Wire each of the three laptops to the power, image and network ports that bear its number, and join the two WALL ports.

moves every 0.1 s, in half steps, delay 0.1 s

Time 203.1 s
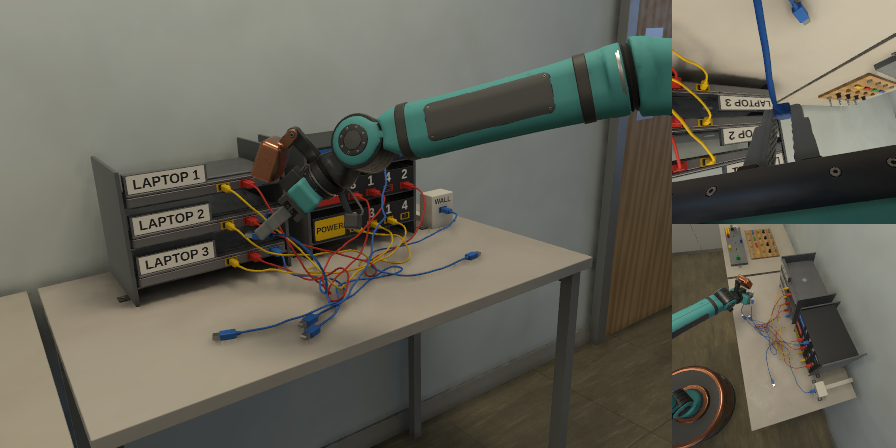C518 R465578485425563518476500403016

R574478650502560499500
R558490660502560499500
R535506664502558499500
R511520665502556499500
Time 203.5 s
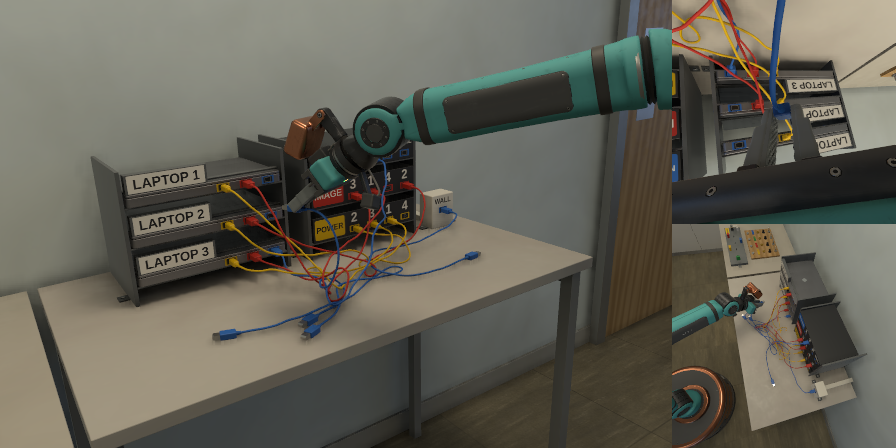C518 R478574507434563541447500415016

R483538652502554499500
R459548633502550499500
R440554596501540499500
R433552561503530500500
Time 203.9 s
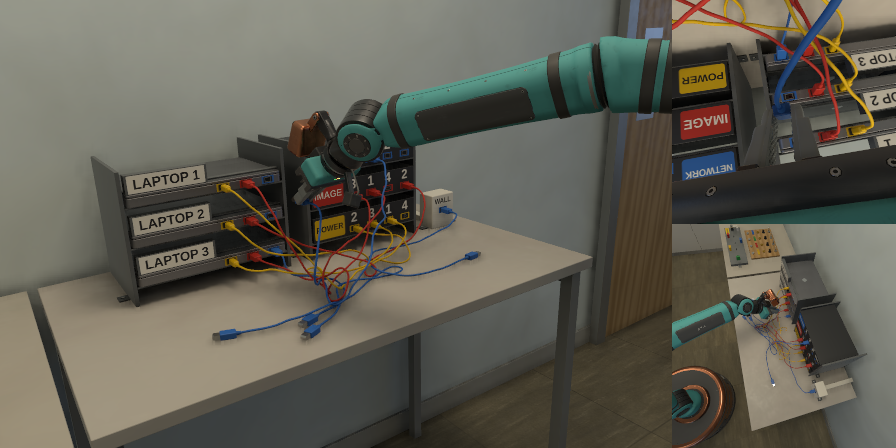C518 R477579532449564558425500434016

R438544528503518500500
R451532507
R470518499
hold
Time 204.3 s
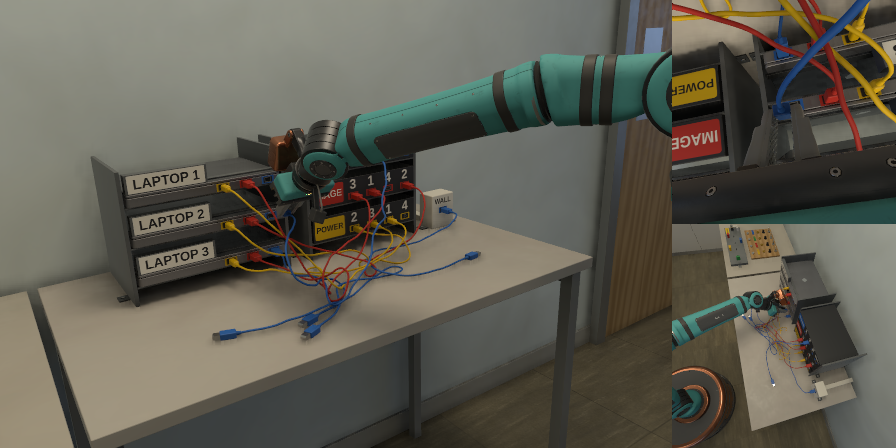C518 R467587539458563565417501445016

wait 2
R503498499
hold
R502502501498502499500
R498508506495502497500
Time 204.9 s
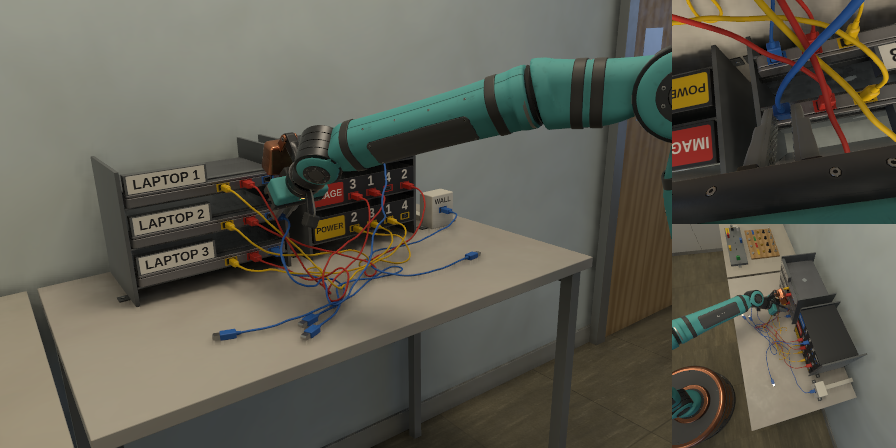C518 R465588539458563565416501445016

R495512511493502496500
R493508515
R492502516
R492496516
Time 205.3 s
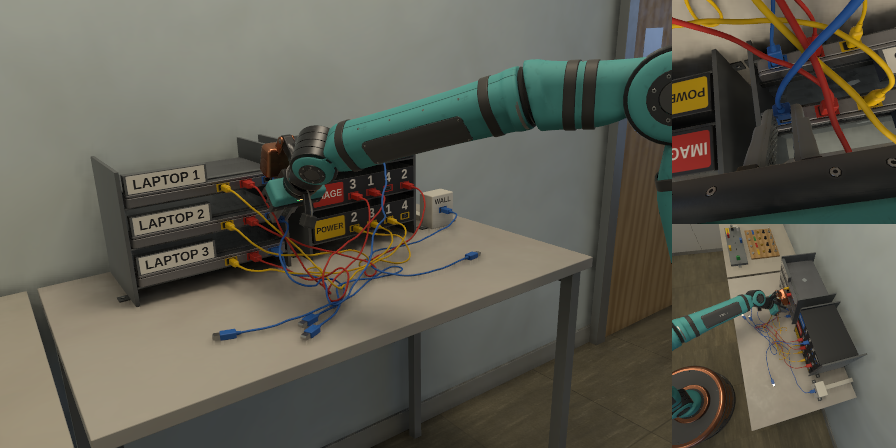C518 R464590541460566564416501446016

R491496518
R489498521
R486498525
R485498526
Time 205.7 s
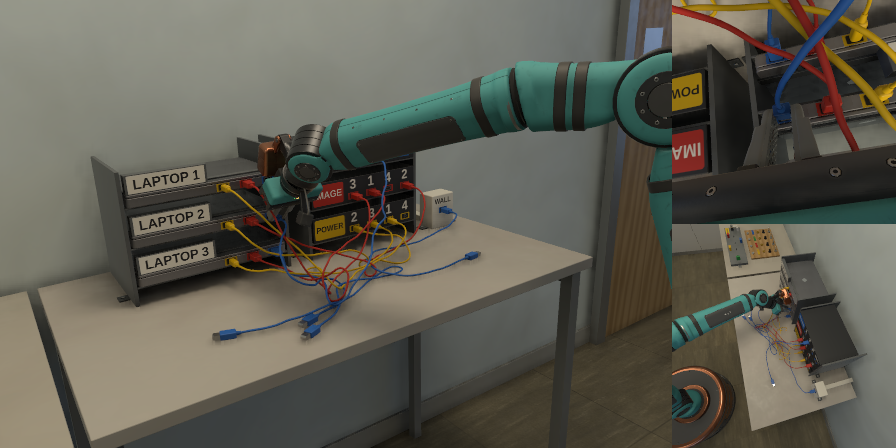C518 R462590544460566563416501446016

R486498522
R488498518
R492498512
R497498505
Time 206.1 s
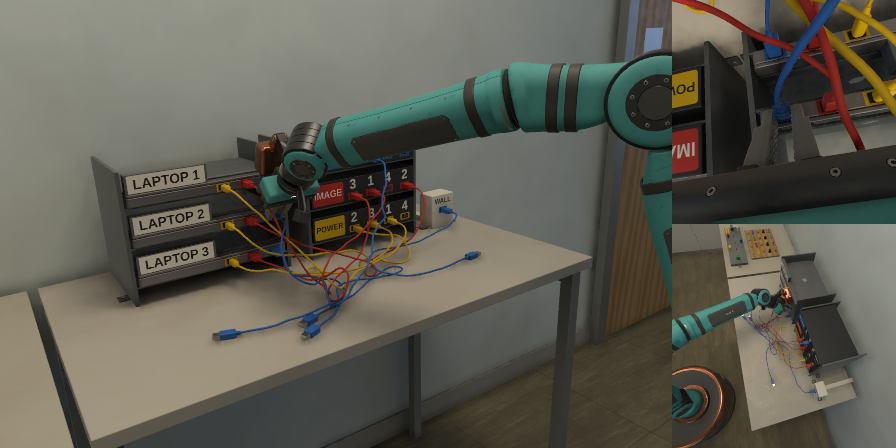C518 R461590545461567563416501446016

R500498500
R502498497
R504498498
R504498498
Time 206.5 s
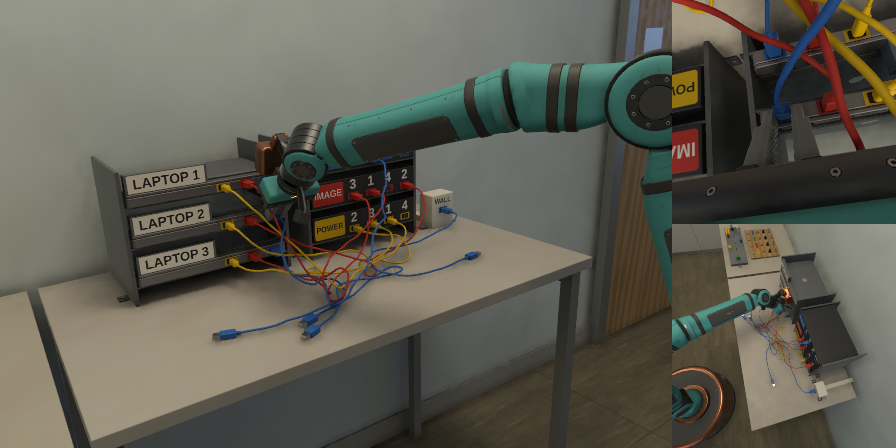C518 R461590545460567563416501446016

hold
hold
R503498499500500500512
hold
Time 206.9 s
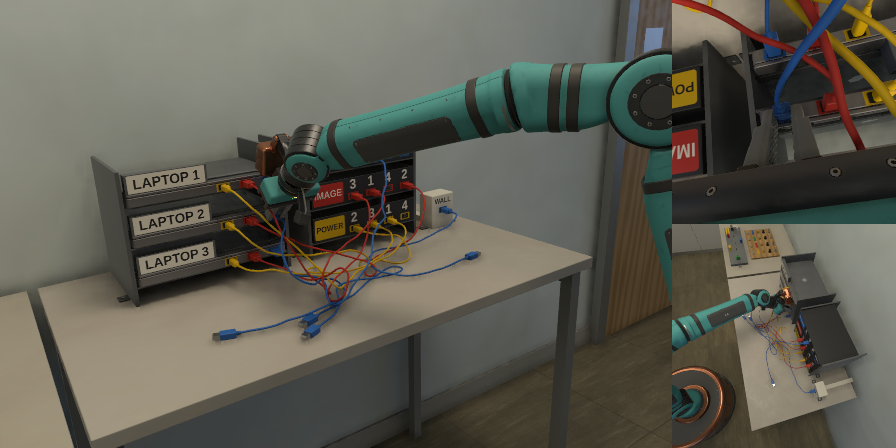C518 R461590545460566564416501446016

hold
hold
R507486490
R514472478
R527448455500498500500
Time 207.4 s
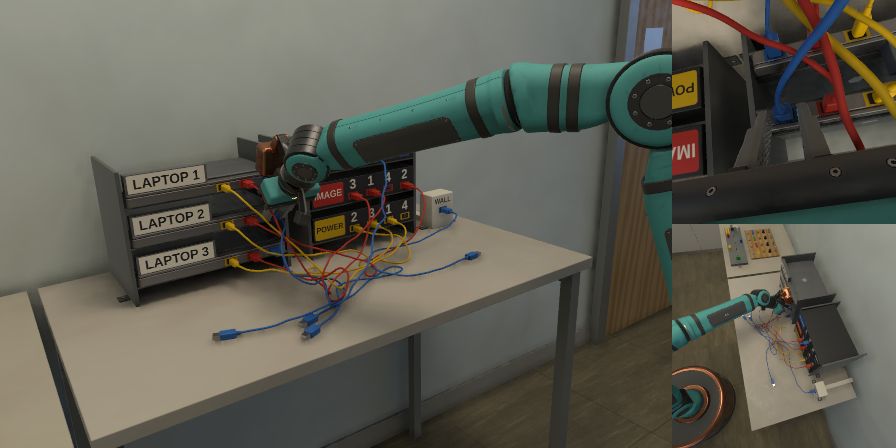C518 R461590545460566564416501446028

R539424428498494499503
R547410397495488497500
R552406371493484496500
R548424349490476493500
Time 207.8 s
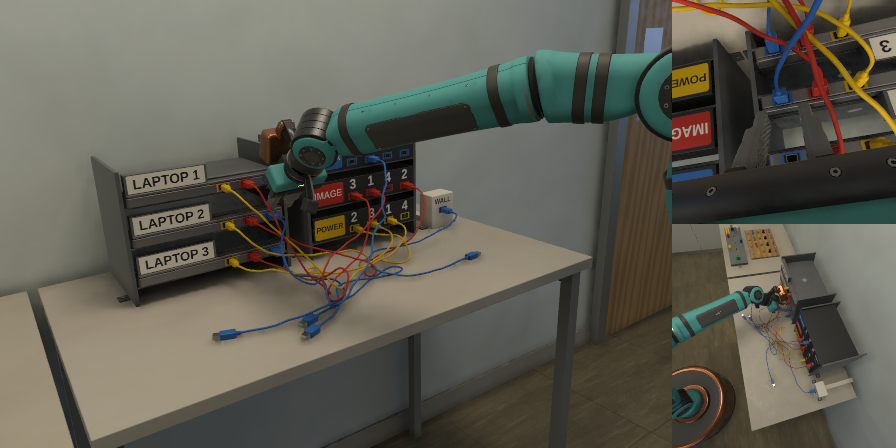C518 R466581536459567562417501444031

R540448332487470491500
R529482321484462488500
R517512317483458486500
R505542320484454485500
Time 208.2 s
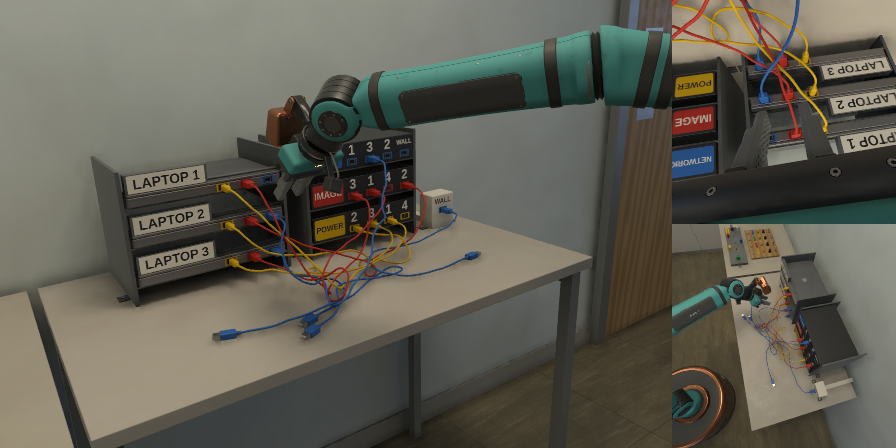C518 R473571511453572552426501432031

R498562330483452483500
R492568349486454483500
R490568373487458482500
R492554403490466485500
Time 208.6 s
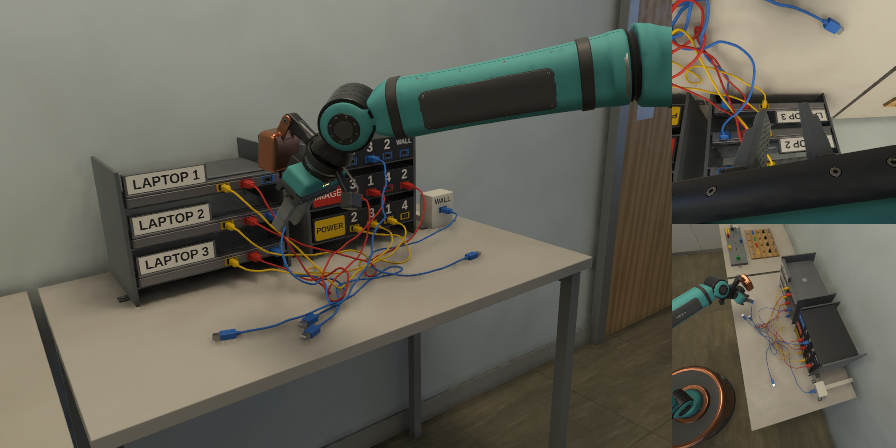C518 R473579483450580533446501416031

R495538434491474489500
R498522461495482494500
hold
hold
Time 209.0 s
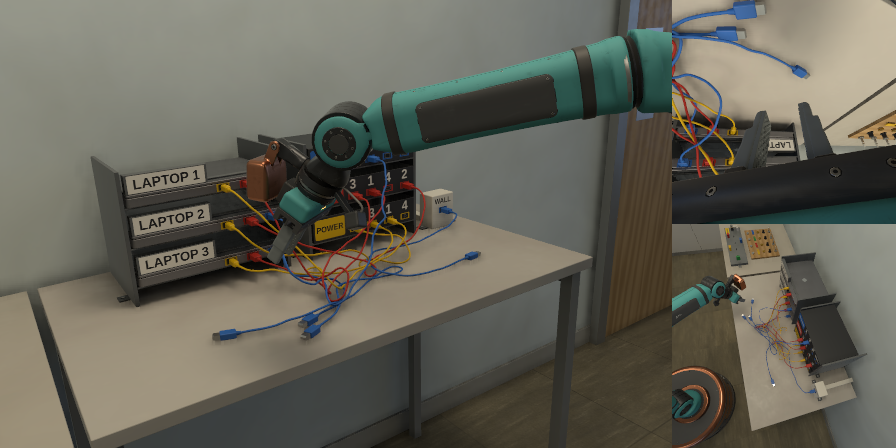C518 R471586470451584522460500408031

hold
hold
R500488500501496502497
R496478502502492504500
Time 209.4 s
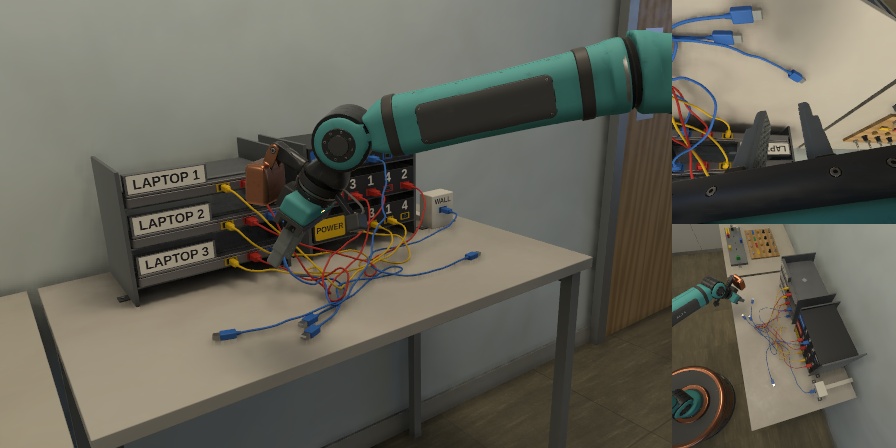C518 R471587469451585520462500408030

R490474508504480509500
R484480513506466515500
R475496520506454521500
R472514523503448524500
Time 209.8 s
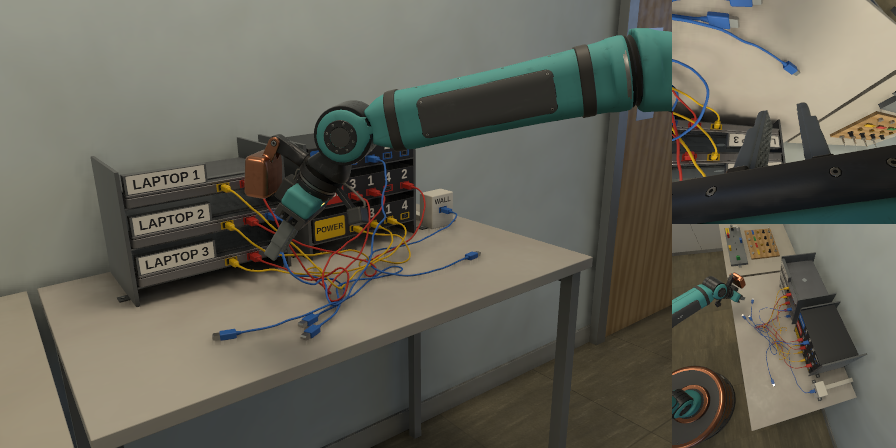C518 R469584471445582515473500404028

R469530526502448526500
R468538525502450526500
R470544523500452524500
R472548518500456522500
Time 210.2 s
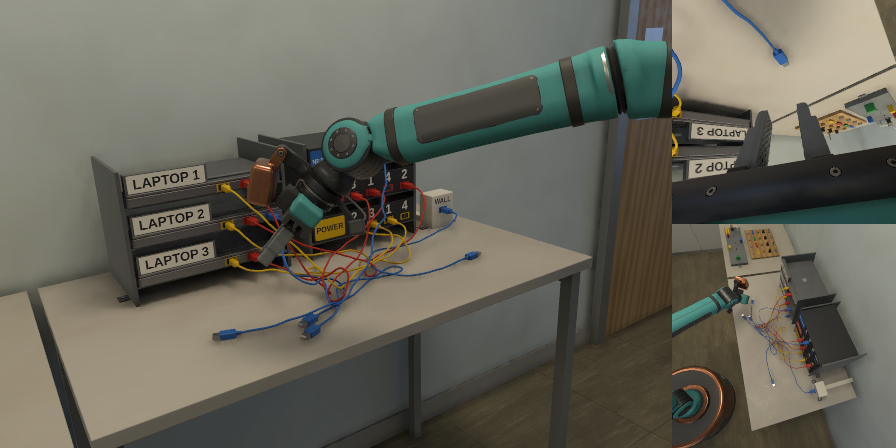C518 R464589475432573499501500400028

R475550513499464520500
R477548508498470518500
R484542501498480512500
R490534500499486506500
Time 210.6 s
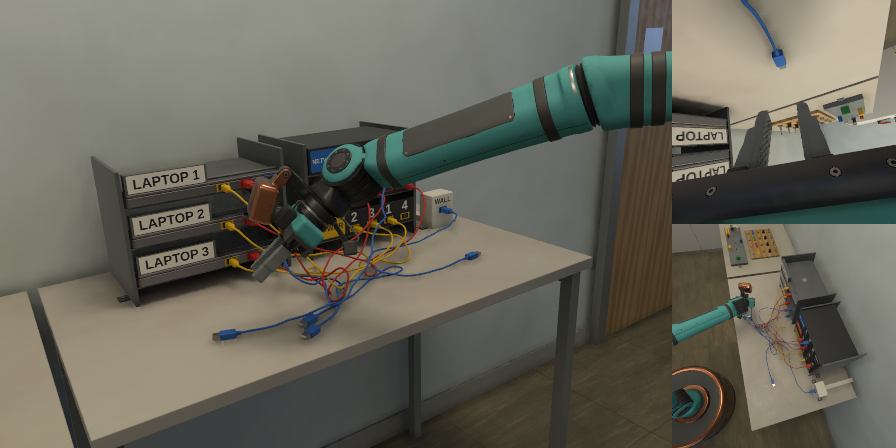C518 R460597477426566484521500402028

R497520497
R500508498
hold
hold
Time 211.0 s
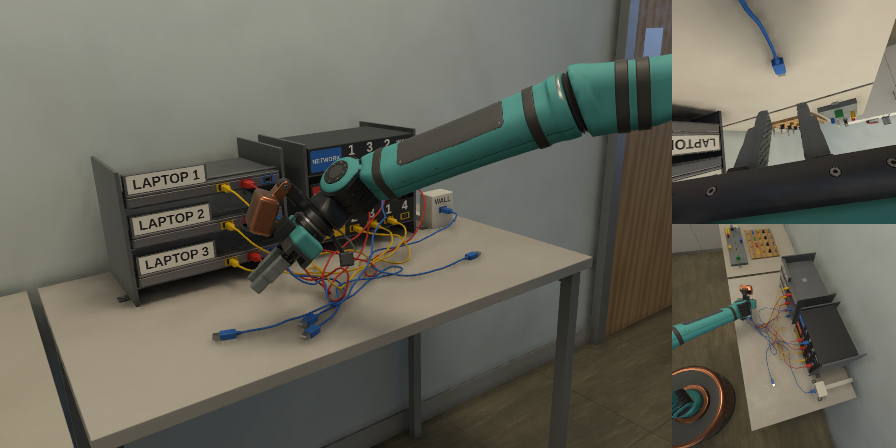C518 R458601477426565481526500403028

hold
R491510495
R477524492
R463544490
R457554489
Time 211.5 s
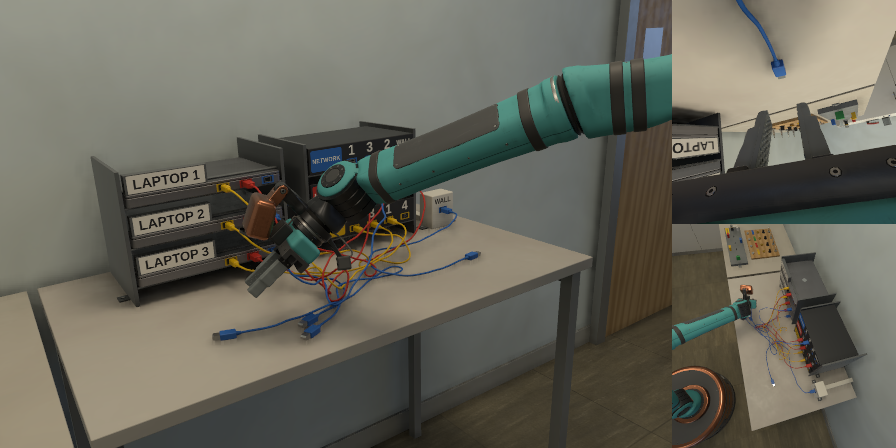C518 R456603476426565481526500403028

R458560487
R462560488
R470556490
R475552491
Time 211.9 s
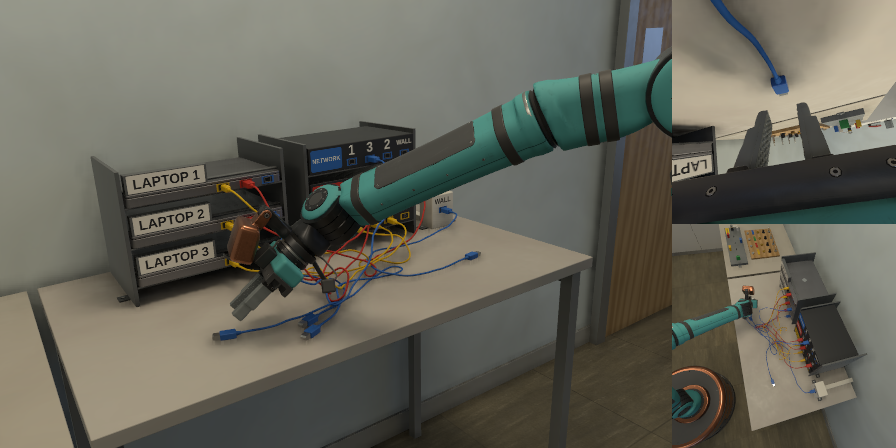C518 R449613474426565480526500403028

R485540494
R493530496
R498518499
R500506500499500502472
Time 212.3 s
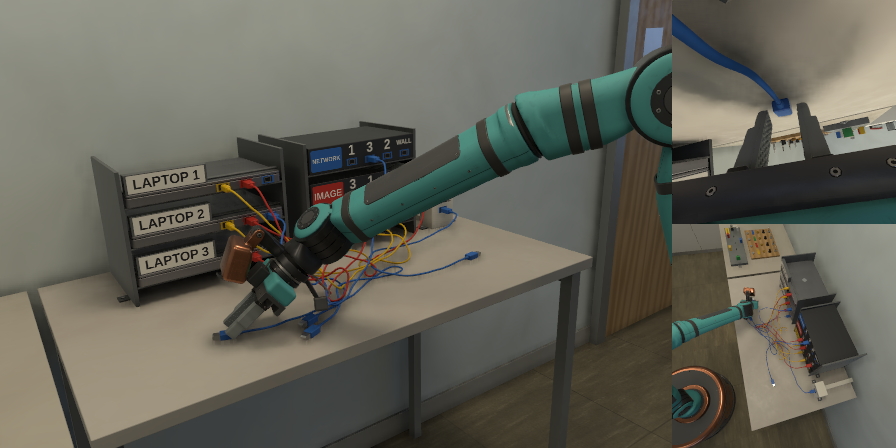C518 R446620474426565480526500403028

R502500499
hold
hold
R502496499
R502488501
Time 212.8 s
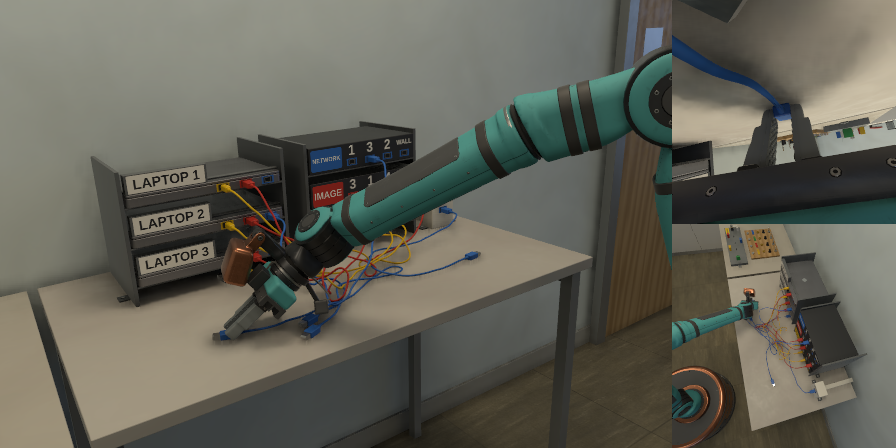C518 R446621474426564480526500403016

R502476501
R502458501
R502446499
R502448499
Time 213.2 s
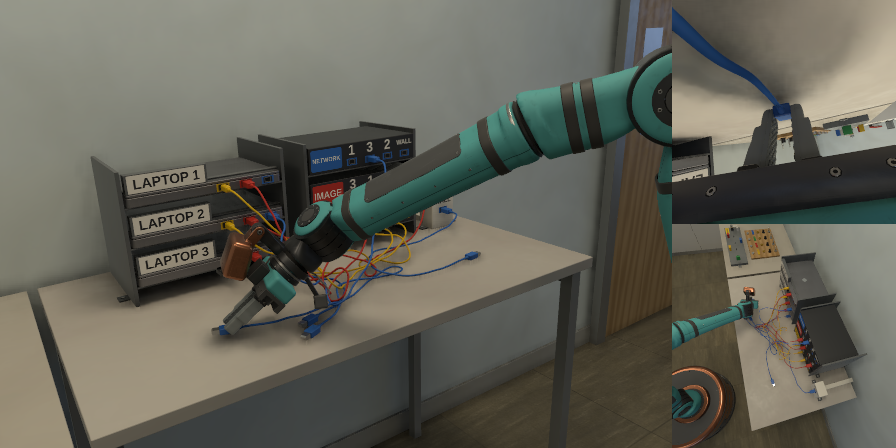C518 R446618474426564480526500403016

R502456499
R501472498
hold
hold
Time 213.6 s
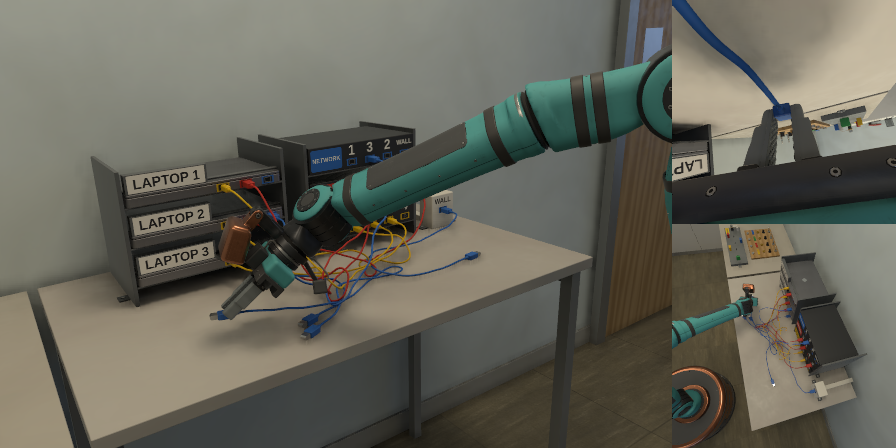C518 R446611474426564480526500403016

hold
hold
R508476494
R515452492500502500500
R531414492500508500500
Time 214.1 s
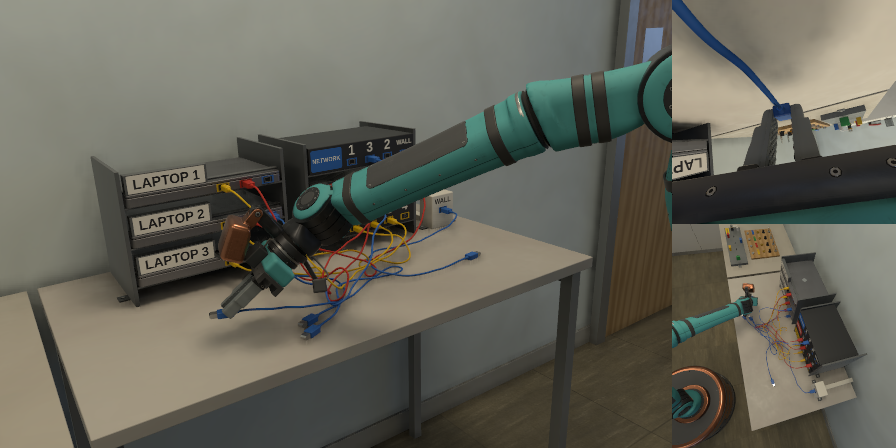C518 R447610473426564480526500403016

R549386501500516500500
R573372523500526500500
R592368548500534500500
R607382576500540500500
